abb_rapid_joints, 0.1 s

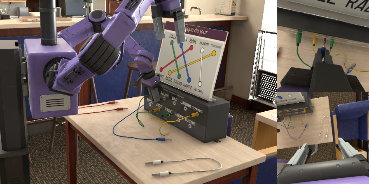R joints 161 65 67 95 49 157 -51, 398 -366 481, 25 3 -97, 25 -97 4, 94. L joints 122 17 54 101 75 71 -109, 537 55 123, 35 8 -93, 22 -98 0, 12. Torso joints 732. Base. Camera -89 -1396 644, 33 90 -30, 94 -34 3
T_ROB_R: MoveAbsJ [160.6,65.3,67.0,94.6,49.2,156.9,-51.0], vmax, fine, tool0;
T_ROB_R: g_MoveTo 94.0;
T_ROB_L: MoveAbsJ [121.6,16.8,53.9,100.7,74.8,71.2,-108.7], vmax, fine, tool0;
T_ROB_L: g_MoveTo 12.1;
Set_torso [731.9];
Set_base [0.0,0.0,0.0];

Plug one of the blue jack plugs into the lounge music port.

T_ROB_L: MoveAbsJ [121.2,16.7,53.8,99.4,75.1,71.0,-109.8], vmax, fine, tool0;
T_ROB_L: g_MoveTo 0.0;
Set_base [-0.1,0.0,0.0];
